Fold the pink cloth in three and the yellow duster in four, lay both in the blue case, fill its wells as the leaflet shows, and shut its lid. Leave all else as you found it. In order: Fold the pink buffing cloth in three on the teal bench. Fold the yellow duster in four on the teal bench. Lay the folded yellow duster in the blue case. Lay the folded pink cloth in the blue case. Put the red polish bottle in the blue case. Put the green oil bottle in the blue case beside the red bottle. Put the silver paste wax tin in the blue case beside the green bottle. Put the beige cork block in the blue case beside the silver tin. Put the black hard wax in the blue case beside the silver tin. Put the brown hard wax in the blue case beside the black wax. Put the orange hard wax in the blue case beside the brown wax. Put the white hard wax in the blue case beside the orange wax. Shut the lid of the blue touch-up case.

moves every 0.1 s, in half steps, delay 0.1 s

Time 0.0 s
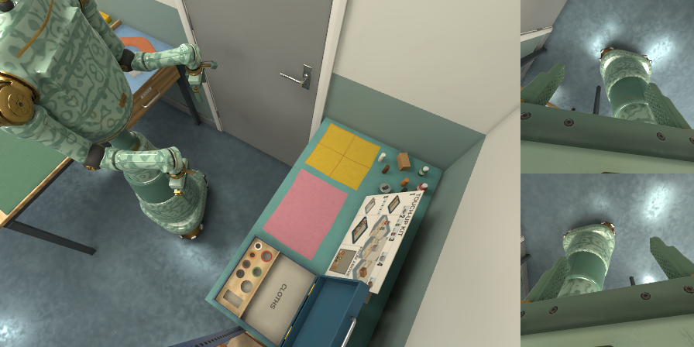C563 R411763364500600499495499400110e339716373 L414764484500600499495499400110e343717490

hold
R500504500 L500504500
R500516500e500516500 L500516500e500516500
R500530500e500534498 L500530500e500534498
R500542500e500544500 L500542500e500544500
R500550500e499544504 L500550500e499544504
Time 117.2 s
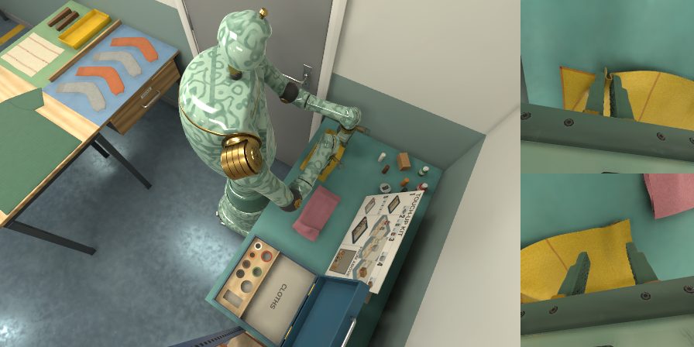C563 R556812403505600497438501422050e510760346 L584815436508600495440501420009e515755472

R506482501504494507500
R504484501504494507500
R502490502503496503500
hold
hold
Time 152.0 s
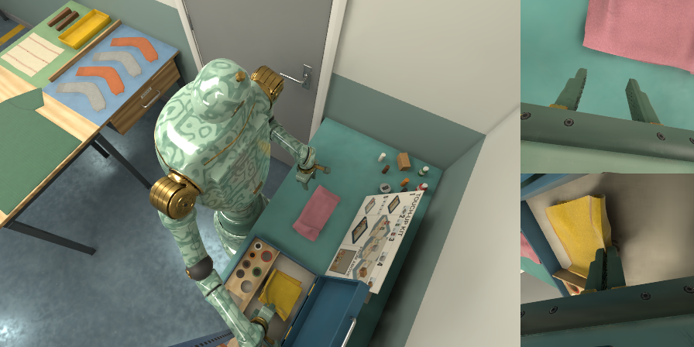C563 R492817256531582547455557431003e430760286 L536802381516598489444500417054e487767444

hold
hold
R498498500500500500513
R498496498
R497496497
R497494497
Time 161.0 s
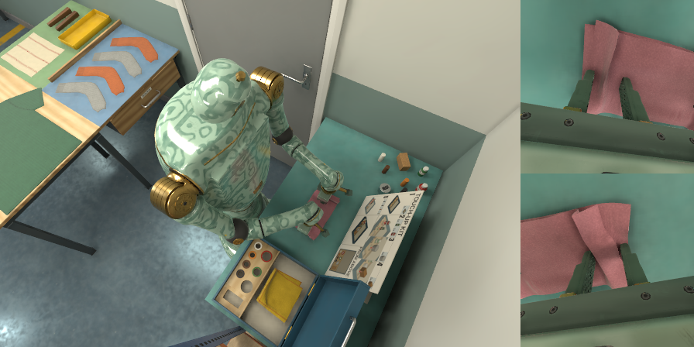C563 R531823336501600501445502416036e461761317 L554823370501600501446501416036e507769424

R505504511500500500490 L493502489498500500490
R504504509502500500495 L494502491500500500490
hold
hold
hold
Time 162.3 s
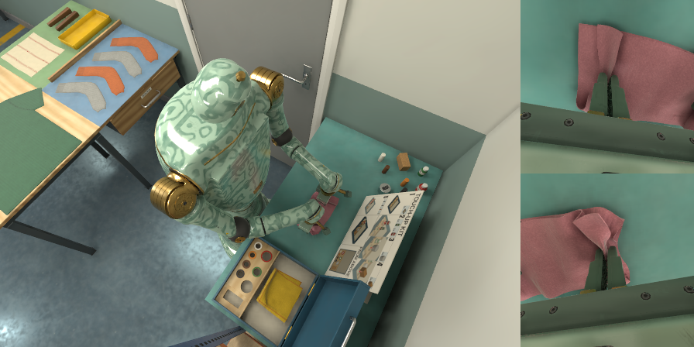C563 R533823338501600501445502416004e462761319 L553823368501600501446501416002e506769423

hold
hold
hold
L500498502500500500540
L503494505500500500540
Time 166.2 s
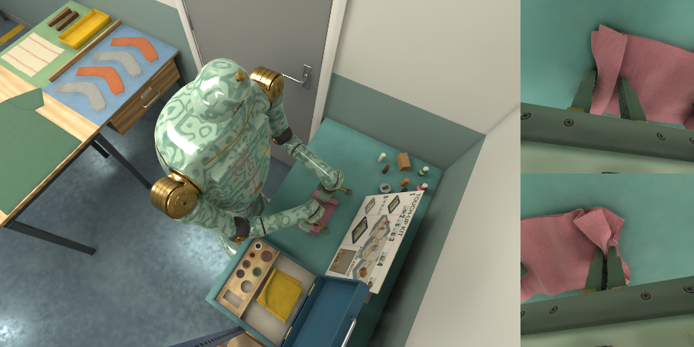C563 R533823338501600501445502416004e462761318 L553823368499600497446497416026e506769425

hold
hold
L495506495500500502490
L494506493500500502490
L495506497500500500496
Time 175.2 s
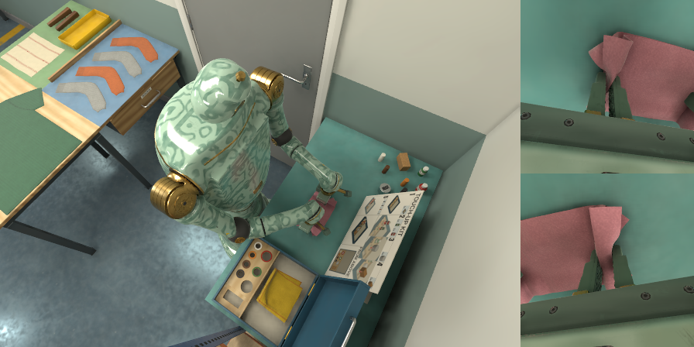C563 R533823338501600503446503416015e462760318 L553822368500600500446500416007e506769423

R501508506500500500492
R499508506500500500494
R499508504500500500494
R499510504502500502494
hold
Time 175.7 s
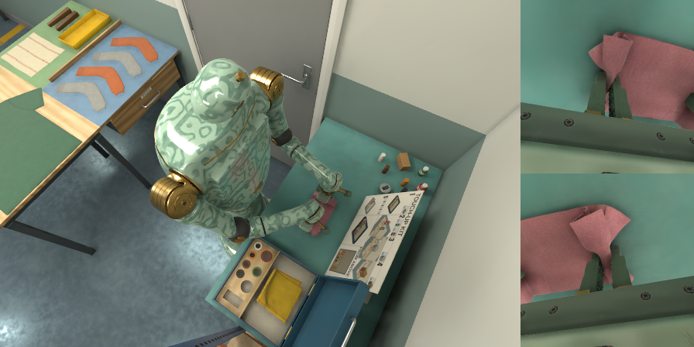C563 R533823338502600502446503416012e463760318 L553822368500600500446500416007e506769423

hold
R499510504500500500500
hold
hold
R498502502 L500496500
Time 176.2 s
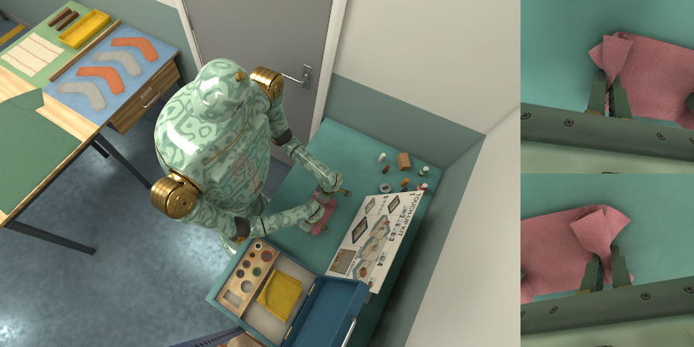C563 R533823338502600502446503416012e463760319 L552822368500600500446500416007e506769423

R498496502500500502500 L500492500
R496492501498500502495 L500490498
R496490501 L500490498
R498486498 L500490498
R498482498 L500490498
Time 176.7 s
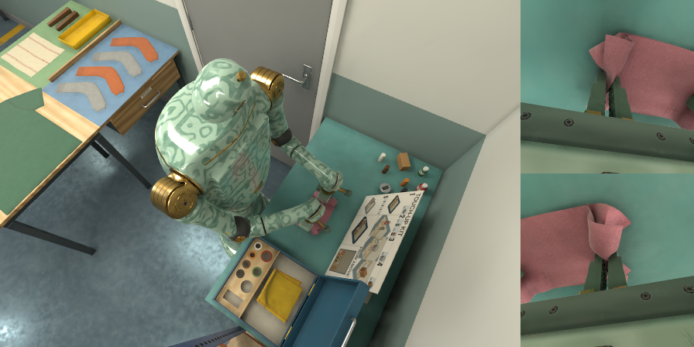C563 R533821338501600502446502416005e463761319 L553820368500600500446500416007e505769423

R499478496498500500500e501500494 L500482498
R499472494 L502472498500500498500
R498470492498500498490 L501470496
R499470494498500498500 L501470496500500498500
R499470494496500499500 L501470496498500498500
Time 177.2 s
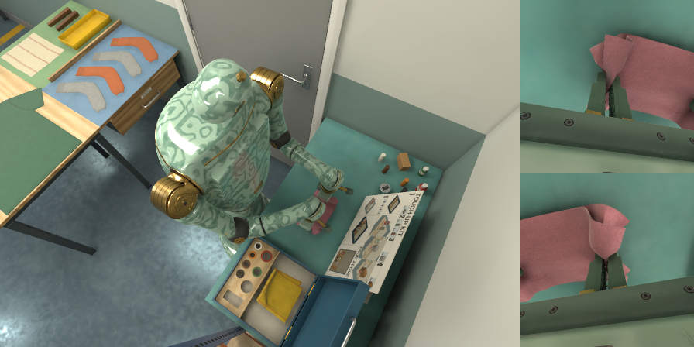C563 R533814337502600500446501416004e462761318 L553813367501600499446500416007e504769420

R500470492 L501470496497500497500
R499472486498500498500 L500472490
R498474482498500498500 L498474482500500498500
R497476478498500498500 L497476478499500496500e500498484
R497476478497500497500 L495476479e500498484
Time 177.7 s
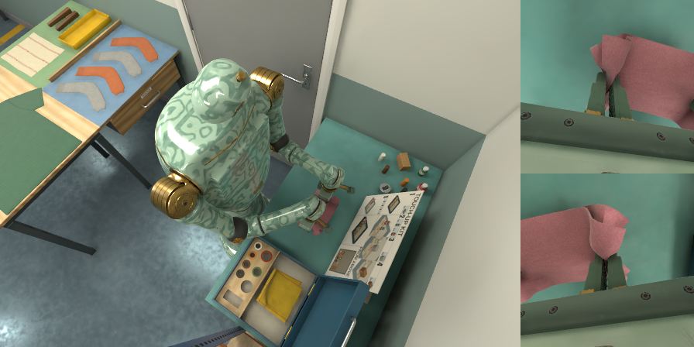C563 R533806333503600498446500416004e461761318 L553806363504600497446500416007e502769416

R497476480 L497476480500500498500e497496480
R497476480498500498500 L497476480497500497500e495496477
R497476478498500498500 L497476480e495496477
R496480481498500498500 L498478482500500498500
R497488488 L499486488500500498500
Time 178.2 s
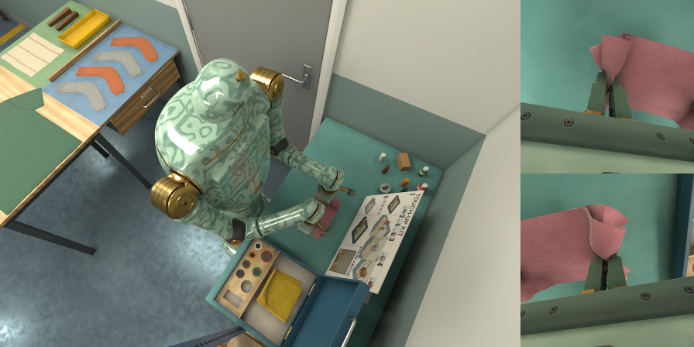C563 R532799328506600496446500416004e460762317 L552799358506600496446500416007e502768410

R499496496
hold
hold
hold
R502494483500494498500 L493494487500492498500e503500497
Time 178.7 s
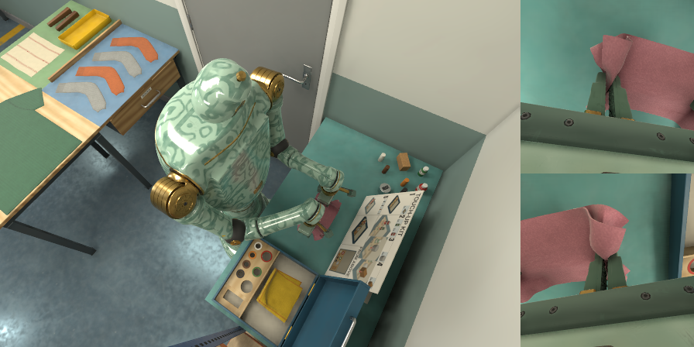C563 R532798327506600496446500416004e459762317 L552798357507600496446500416007e501768409

R505490468499486496500 L488490476500486498500e506498492
R506488462499484496500 L487488470500484498500e503496485
R505488460498484498500 L487490470498484498500e500496484
R506490462498484498500 L487490470497484497500e505496487
R506490462498484498500 L487488472499484496500e510496490
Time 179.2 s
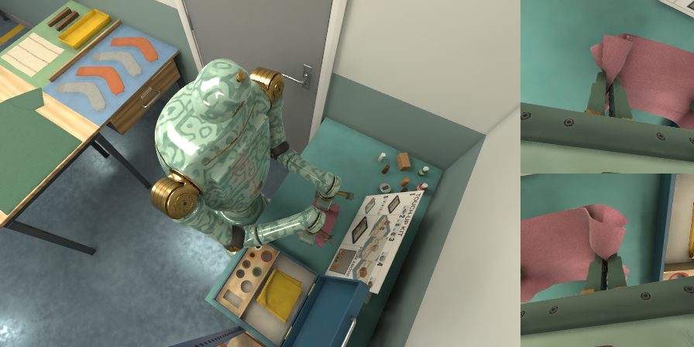C563 R533796318508600496457500410004e459761311 L549796350509600496457500410007e502767406

R506488462499482496500 L487488472500484498500e512496489
R504490464499484496500 L488490474498486498500e510496490
R503494479500490498500 L494494483498490498500e507496494
Le503498497
L498500502500500500500
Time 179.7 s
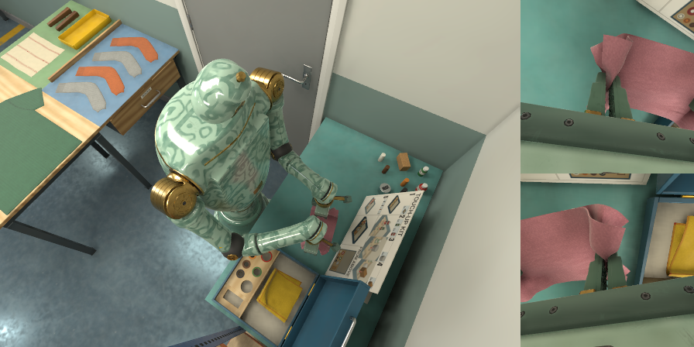C563 R534794310511599496468500405004e459759303 L547794344512599496469500405007e504766403

R498500500
hold
hold
Le512500506
Le528498514
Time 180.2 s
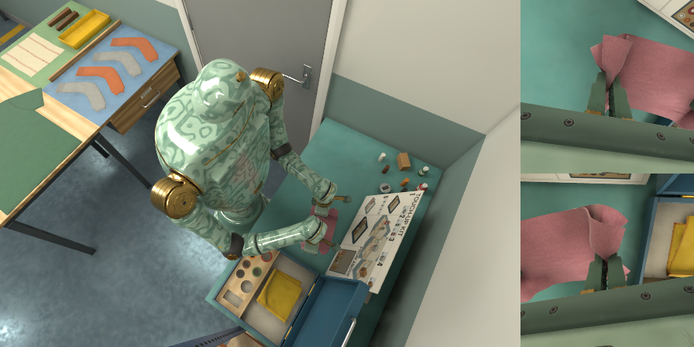C563 R534794310511599496468500405004e459759303 L546794344511599496468500405007e504766403

Le531498518
hold
hold
hold
B500499493
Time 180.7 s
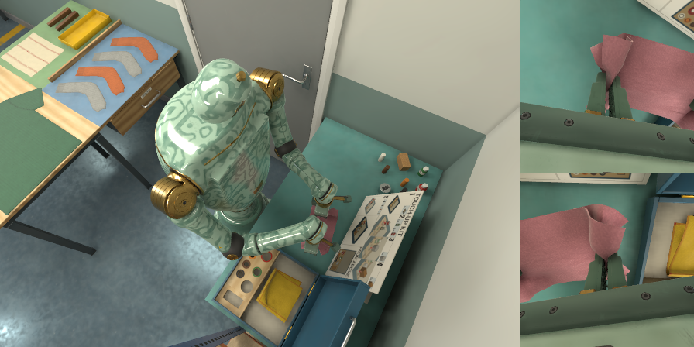C563 R534794310511599496468500405004e459759303 L547794344512599496468500405007e509766406

B501498480
B503496466
B504494453
B504493442
B504493434
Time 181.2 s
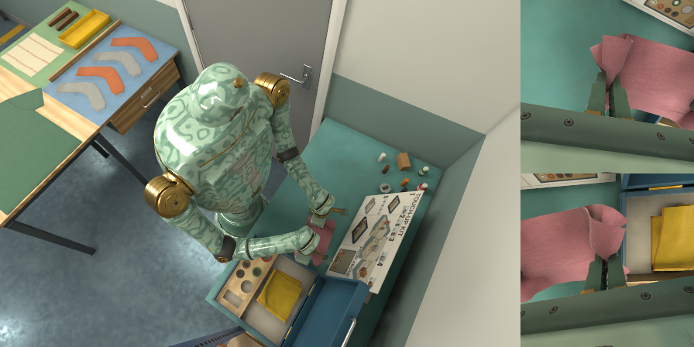C563 R526794298511599495457500410004e452759301 L542794330511599495457500409007e511766398

B504492429
B504492429
B504492431
B504493437
B504494446
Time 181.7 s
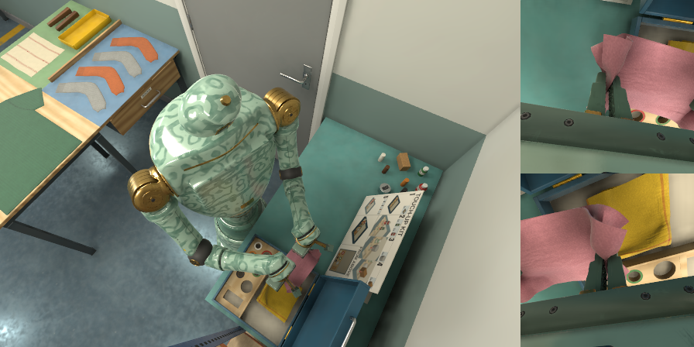C563 R501794276509599493435500424004e430759299 L525794304509599492435500424005e513766377

B503495458
B502496471
B501498485
L500500502500500500490
L502500502
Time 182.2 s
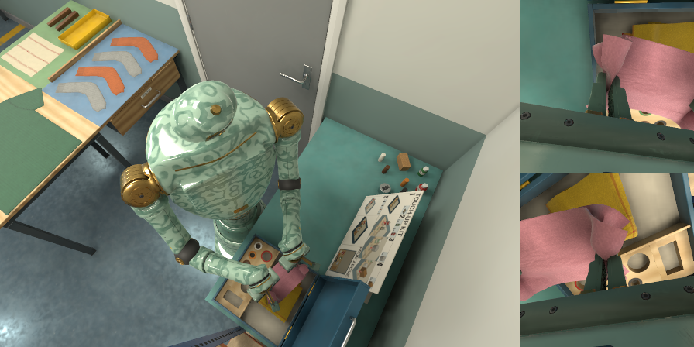C563 R488794269508599492427500432004e419759299 L515794293508599491427500432005e512766366

hold
hold
hold
hold
R500504484500494500500 L493504489500494500500
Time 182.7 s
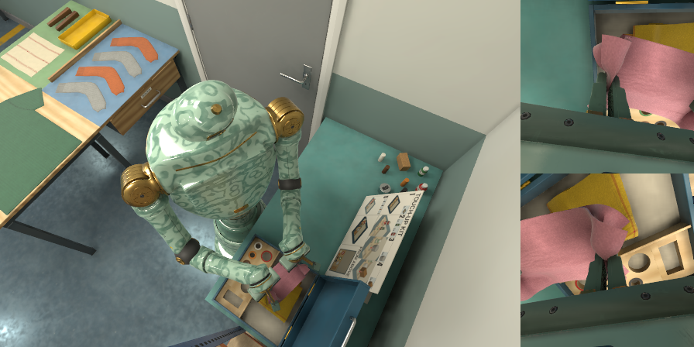C563 R488794269508599491427500432004e419759299 L515794293508599491427500432005e512766366

R498508466500486502500 L484508477500486502500
R498510455500484502500 L481510470502484502500
R498510455502484502500 L483510469502484502500
R498508457500484502500 L484510473500484502500
R499508459500484502500 L484510473500484502500
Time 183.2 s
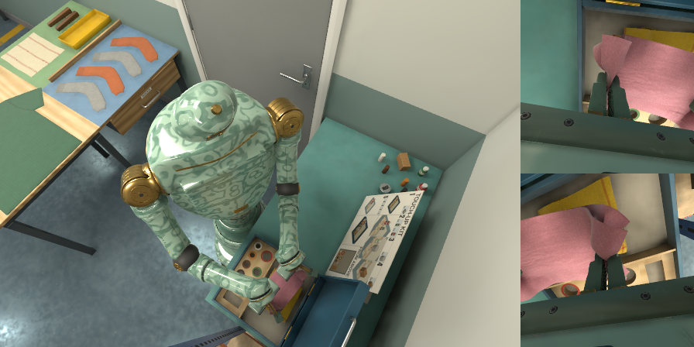C563 R488797259507600494436500423004e419756294 L511796287508600494436501423005e510764360

R497510460500484502500 L484510473500484502500
R497508462500486500500 L482508473500486502500
R499504476500490500500 L490504484500492502500
L497500497
hold
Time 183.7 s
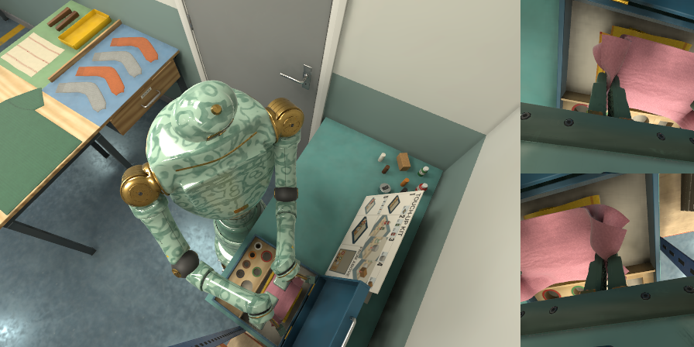C563 R487799250507600496446500416004e420751288 L508799280507600496445500416005e508761353

hold
hold
R500512500500500502500 L500514500500498502500
R500526500 L500526500
R500530500501500504500 L500528502503500503500
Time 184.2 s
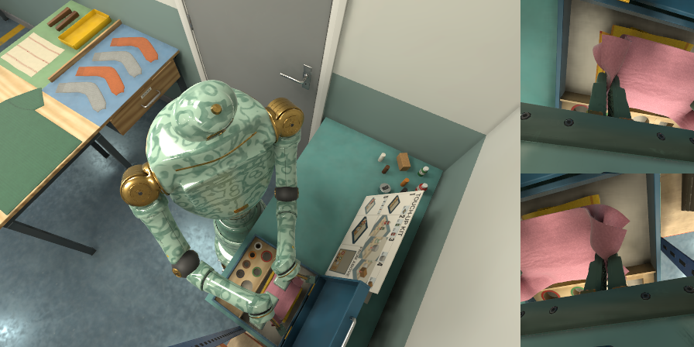C563 R487801251506600496446500416004e421751288 L508801281506600496446500416005e508761354

R498528500503500503500 L500528502503500503500
R500528500503500503500 L500530500501500504500
R498530500 L500530500501500504500e518498500
R498528498501500504500 L500528502503500503500
R498528498501500504500 L500528502503498503500
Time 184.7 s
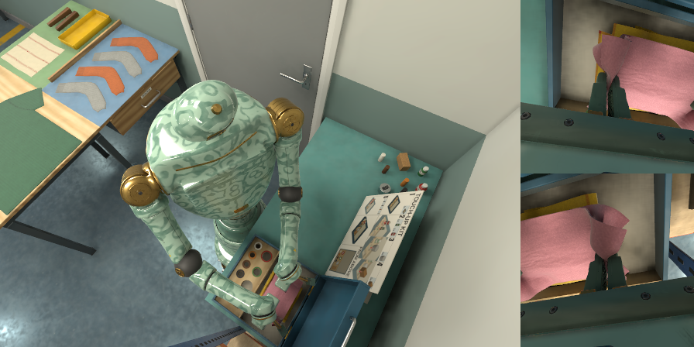C563 R487809251503600498446500416004e423751288 L508809281503600498446500416005e512761354

R500528498501500504500 L500528502503500503500
R500526498501500504500 L500526502503500503500
R498516500 L500516502
R498504500
L500500502
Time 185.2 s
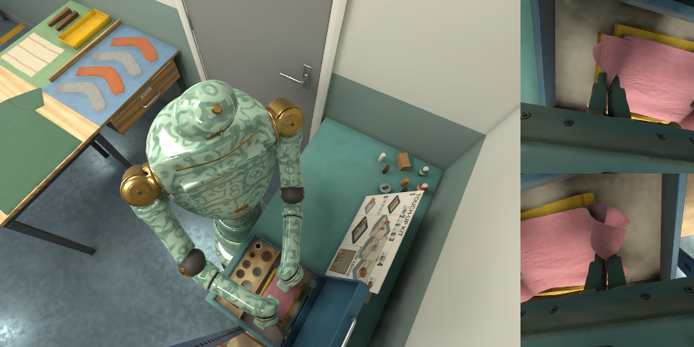C563 R487815250500600500446500416004e426749288 L508815281500600500446500416005e514760353

hold
hold
hold
Le526496498
Le550490495
L500498502500500500500e556484493
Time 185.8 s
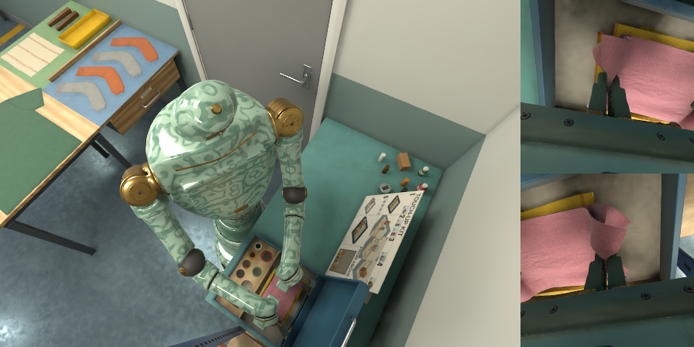C563 R487815250500600500446500416004e426750288 L507815281500600500446500416005e516760353

Le555480489
Le554476486
L500500502e552472484
R500498500500500500540 L501500504500500502540e540474487
R500496498500500500540 L501498504500500502540e521486495
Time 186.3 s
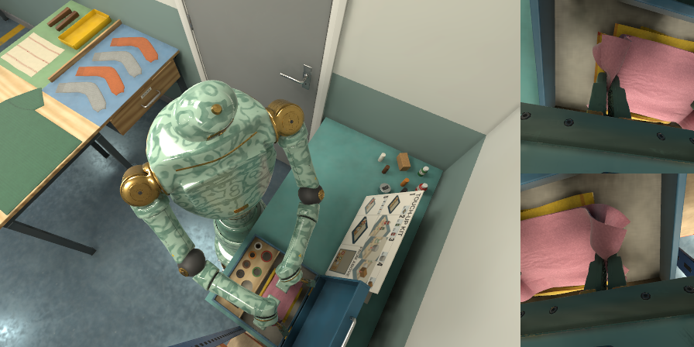C563 R487815250500600500446500416004e426750288 L508815280501600500446500416008e530754349

R498494498500500500540 L501494504500500502537
R498494498500500500520 L501494504
R498490500 L500488502
R496478501500500498500 L498478502500500498500
R494470501 L497470505
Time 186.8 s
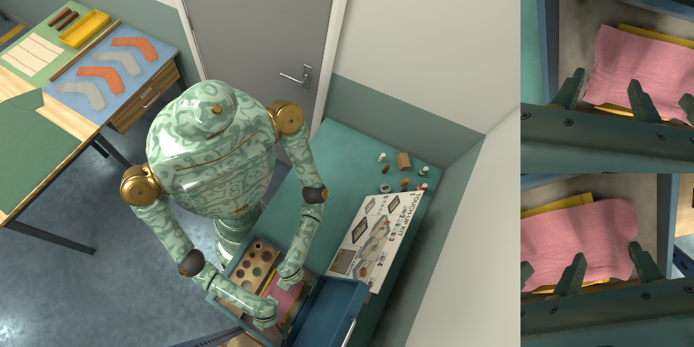C563 R487813250500600500446500416060e426749288 L508813281500600500446500416060e534752349

R494468501500498498500 L495468505500500498500
R497468503500500498500 L495468505497500497500
R495468503498500498500 L497468503
R491464506498500498500 L492464510500500498500
R483456516500500498500 L486456520
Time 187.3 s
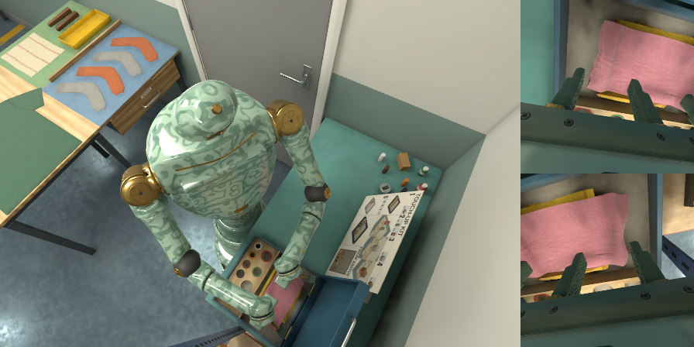C563 R485804250502600498446500416060e422751288 L507804282502600498446500416060e536752350

R477450524500500498500 L480450527500500498500e523490501
R475450526500500498500 L478450530e524486497
R480460521 L483460524500500498500
R490480510500500500500 L491480512
hold
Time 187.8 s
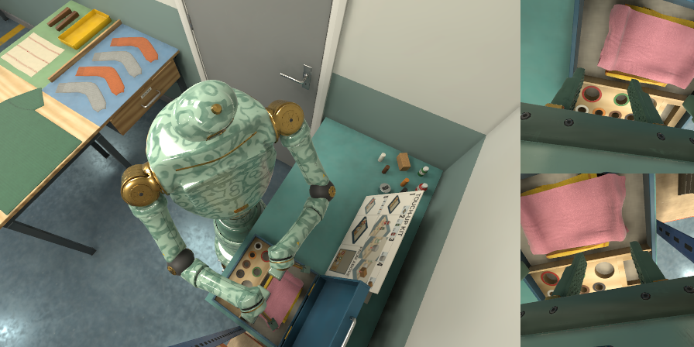C563 R480793256504600497446500416060e415755290 L502793289504600497446499416060e540750350

R500500500
hold
R490500510500496500500 L494498508500502500500
R469500526500490498500 L481496525500510498500
R451500538499486496500 L470494538500516498500
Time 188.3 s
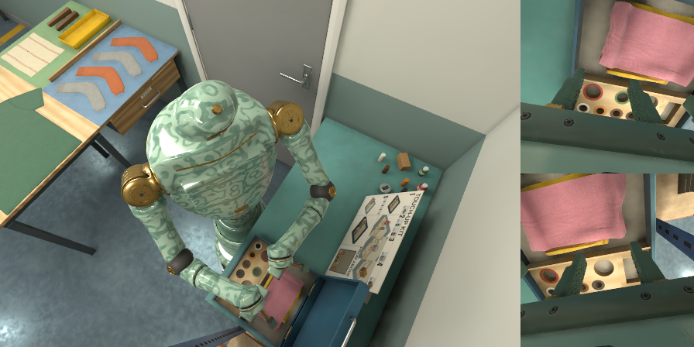C563 R478793257504600497448500415060e414755290 L502792290504600497444500417060e540750350

R446500541497486495500 L467494543498518498500
R446502543497484495500 L469496542498518498500
R446502543499484496500 L471496542500518498500
R446502541499484496500 L469496542500518498500
R446502541499484496500 L469496542500518498500e494510512
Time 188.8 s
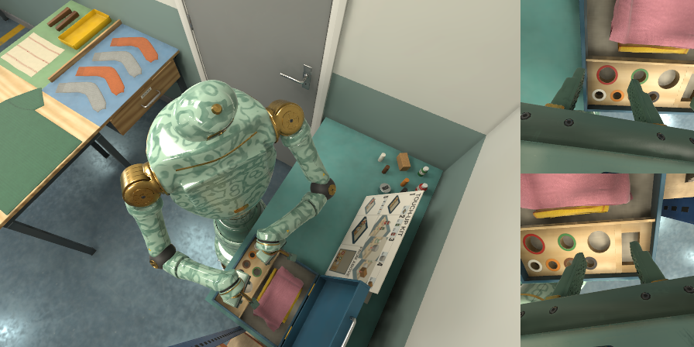C563 R464793268510599496460500408060e397760296 L493791301505600494431499428060e541751354

R448502543499484496500 L468494540500520498500
R448502543499484496500 L468494540500518498500
R458502532499488496500 L477496532500514498500
R479502517500494498500 L489498517
L497500505500502500500
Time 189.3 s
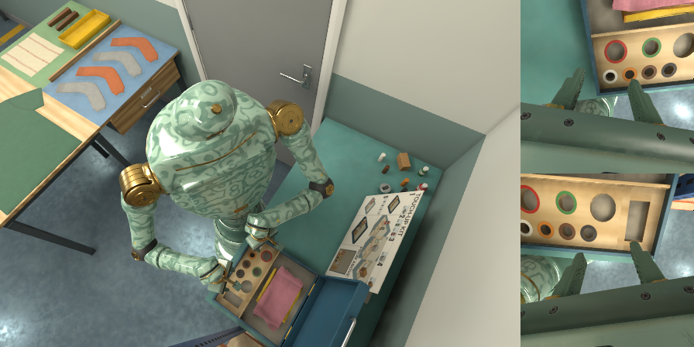C563 R451793278514599496473500404060e379761303 L485790311506599492420500439060e540753355

hold
hold
hold
hold
B497502493
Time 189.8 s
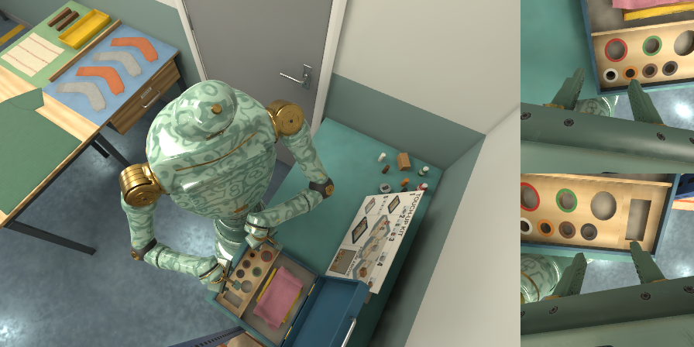C563 R451794278514599496473500404060e378761303 L485790311506599492420500440060e540753356

B493507479
R498498502 B488512463
B483516450
B479519440
B478521434
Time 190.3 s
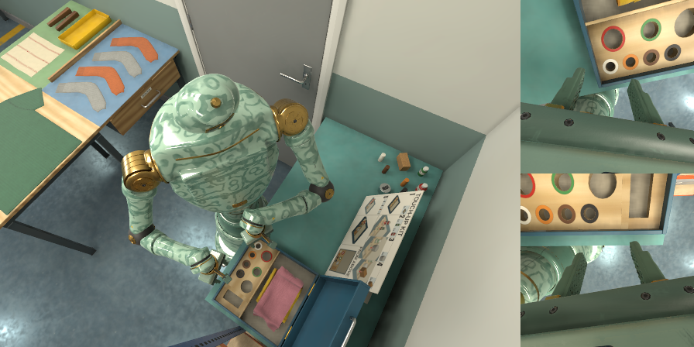C563 R442794287514599494461500408060e373761317 L480790315505600491413500450060e540753353

B478522431
B478522434
B480520439
B483516449
B487512462
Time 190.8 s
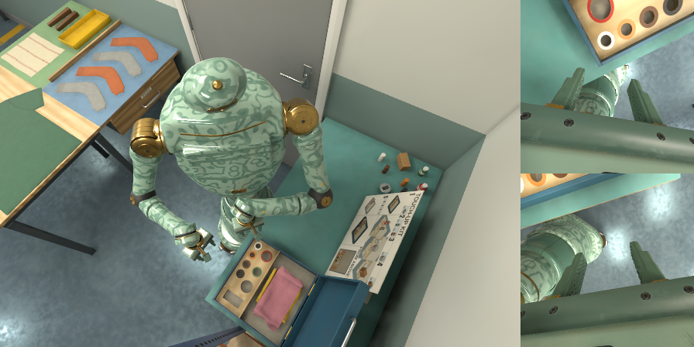C563 R427793306512599491440500420060e368761353 L471790325503599490404500473060e539753346

B492507477
B497502491
hold
hold
hold
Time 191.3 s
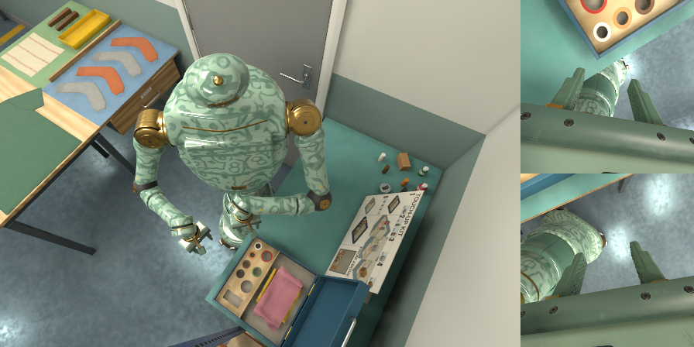C563 R424794311511599490435500424060e368761364 L469790327502599490402500478060e538753344

hold
hold
L496496499500500502500
L491492496499502506500
L484486491499502513500e495514515
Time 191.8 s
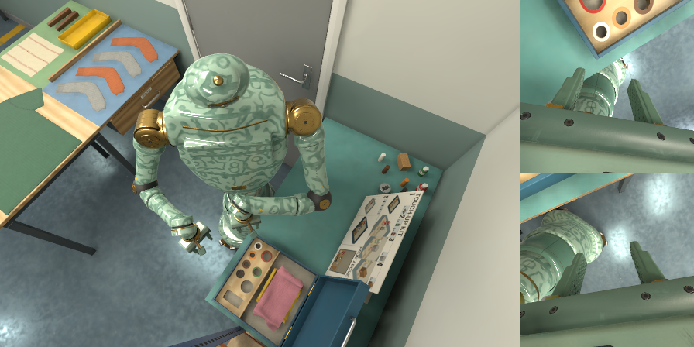C563 R424794311511599490435500424060e368761364 L469789327501600490402499479060e537753344

L480478484498502517500e492520527
L477472479497502521500e489522531
L479468472496502526500e488526538
L488466464494500526500e488530544
L500466455490496527500e487530550
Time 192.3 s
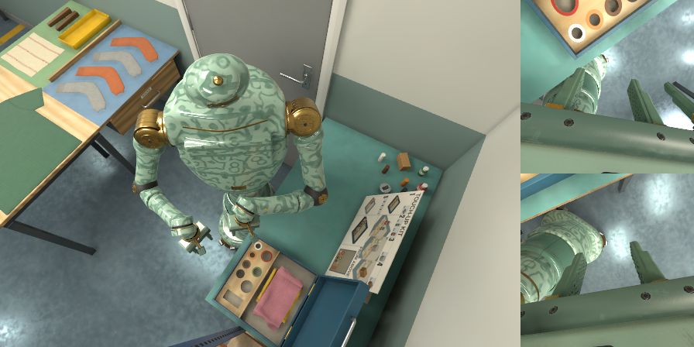C563 R424794311511599490435500424060e368761364 L463783321482598488404480481060e535758351

L517468447485494526500e485530559
L540474444483490522500e485530567
L567484444481486517500e486528573
L590496446482482510500e485526577
L615510457482480502500e485522579
